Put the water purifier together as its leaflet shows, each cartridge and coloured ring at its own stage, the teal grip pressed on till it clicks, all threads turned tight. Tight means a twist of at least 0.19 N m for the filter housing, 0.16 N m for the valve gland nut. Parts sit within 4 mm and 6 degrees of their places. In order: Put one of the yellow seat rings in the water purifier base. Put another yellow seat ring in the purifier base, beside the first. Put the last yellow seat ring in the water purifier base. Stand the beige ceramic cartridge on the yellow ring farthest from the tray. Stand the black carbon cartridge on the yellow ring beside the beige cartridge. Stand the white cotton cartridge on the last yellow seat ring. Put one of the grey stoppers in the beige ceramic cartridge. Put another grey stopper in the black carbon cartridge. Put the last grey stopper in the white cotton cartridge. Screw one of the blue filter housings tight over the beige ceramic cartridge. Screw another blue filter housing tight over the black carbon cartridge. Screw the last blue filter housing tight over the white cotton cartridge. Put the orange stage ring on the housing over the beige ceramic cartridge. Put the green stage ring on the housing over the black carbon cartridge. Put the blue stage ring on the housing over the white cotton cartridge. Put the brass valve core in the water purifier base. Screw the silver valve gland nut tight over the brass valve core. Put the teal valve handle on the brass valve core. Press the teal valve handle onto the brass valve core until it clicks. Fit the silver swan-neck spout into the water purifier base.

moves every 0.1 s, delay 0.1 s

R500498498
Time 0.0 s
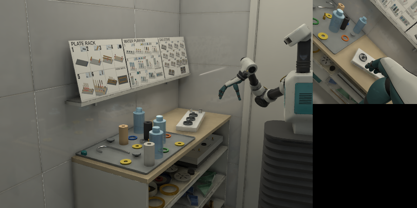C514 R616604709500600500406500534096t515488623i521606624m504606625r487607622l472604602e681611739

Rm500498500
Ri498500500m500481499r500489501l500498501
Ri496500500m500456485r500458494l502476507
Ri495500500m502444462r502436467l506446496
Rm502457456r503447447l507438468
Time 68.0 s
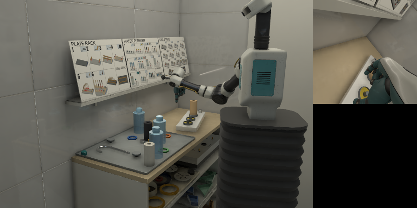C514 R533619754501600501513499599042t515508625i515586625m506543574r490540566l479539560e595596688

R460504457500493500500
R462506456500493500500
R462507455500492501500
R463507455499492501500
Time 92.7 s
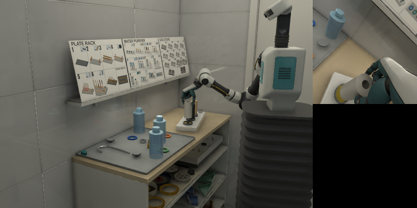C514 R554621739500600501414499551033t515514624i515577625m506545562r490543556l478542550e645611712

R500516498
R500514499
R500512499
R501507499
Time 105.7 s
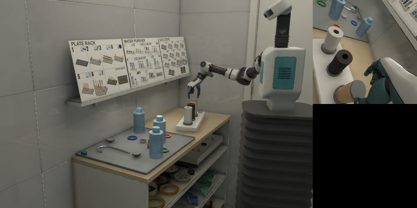C514 R567617785499600502409500460037t515511624i515583626m506544574r490540565l479539558e647576742

R468499447500491500500
R472500452499493500500
R479500461
R487499474
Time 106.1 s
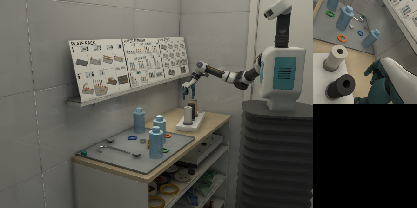C514 R555617766499600501413500450037t515511624i515583626m506544574r490541566l478538559e641584737

R495499487500499500500
hold
hold
hold
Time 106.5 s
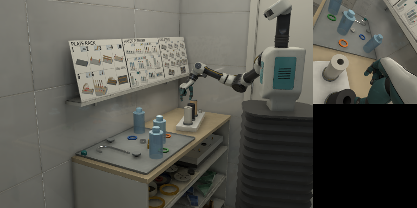C514 R553617761500600501414500449037t515511624i515583626m506544574r490541566l478538559e640585736

hold
B501501506
B503504518
B505506531
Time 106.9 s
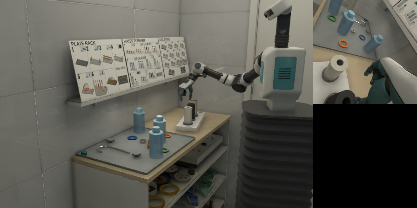C514 R550617759499600501415500447037t515511624i515583626m506544574r490541566l478538559e637585735

B507509543
B509511553
B510514563
B511515571
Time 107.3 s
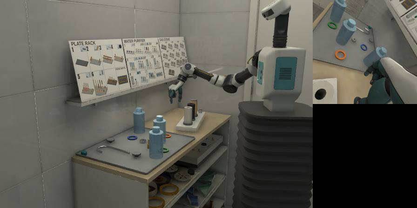C514 R527617738499600501424500435037t515511624i515583626m506544574r490541566l478538559e616585728

B512516576
B512516578
R501498499 B512517579
B512517579
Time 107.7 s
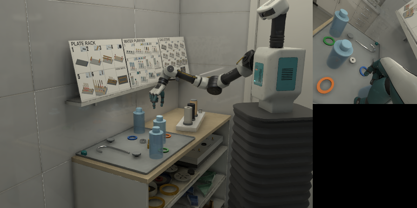C514 R497618701499600501440500420037t515511624i515583626m506544574r490541566l478538559e587585711

B512516574
B511515569
B510513561
B508511552
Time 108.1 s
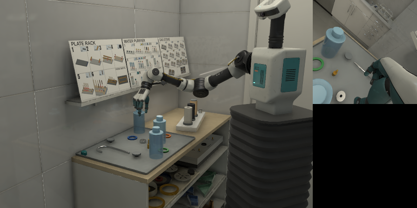C514 R479617662499600501458500409037t515511624i515583626m506544574r490541566l478538559e565585691

B506508540
B504506528
B503503515
hold
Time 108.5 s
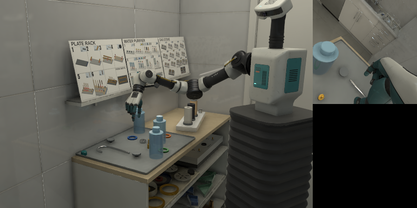C514 R474617644499600501466500406037t515511624i515583626m506544574r490541566l478538559e557585681

hold
hold
hold
hold
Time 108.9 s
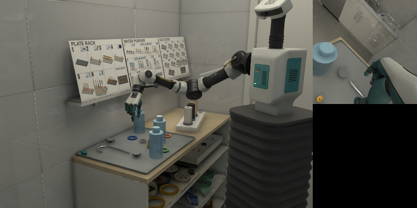C514 R474617645499600500466500406037t515511624i515583626m506544574r490541566l478538559e557585680

R503506492500497500500
R504516485500495500500
R504527476500492500500
R504534472500491500500
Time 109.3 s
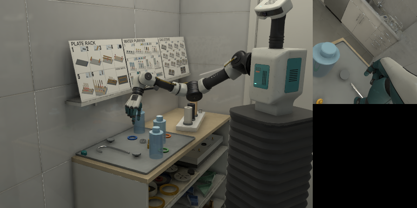C514 R475623640499600500472500404037t515511624i515583626m506544574r490541566l478538559e556589675

R504539469500491499500
R503540469500492500500
R502541471500494500500
R502540475501496500500
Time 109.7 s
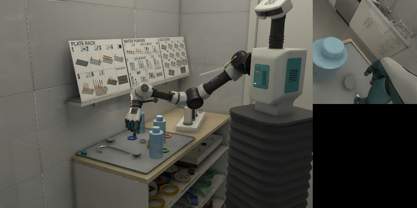C514 R475640628500600500483500401037t515511624i515583626m506544574r490541566l478538559e555596661

R502534481501497500500
R502525488
R501512495
R502504498
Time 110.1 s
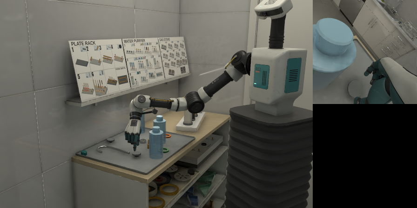C514 R476651622501600501486501401037t515511624i515583626m506544574r490541566l478538559e555598653

hold
R502498500
hold
R501500501
R501505502
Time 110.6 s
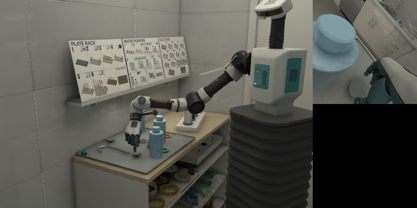C514 R476652622500600501486501401037t515511624i515583626m506544574r490541566l478538559e555598653

R501510502499500500500
R502512501
R502512500
R502510499
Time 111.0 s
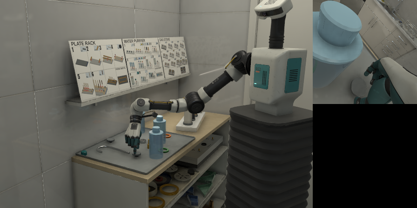C514 R476656623501600500486500401037t515511624i515583626m506544574r490541566l478538559e555598652

R501507499
hold
hold
hold
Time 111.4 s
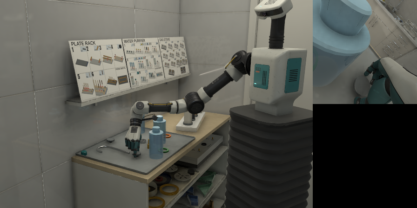C514 R476659623500600500486500401037t515511624i515583626m506544574r490541566l478538559e554598651

R502498500t500511500i500489500
hold
Rt500511500i500488500
Rt500500499i500497499
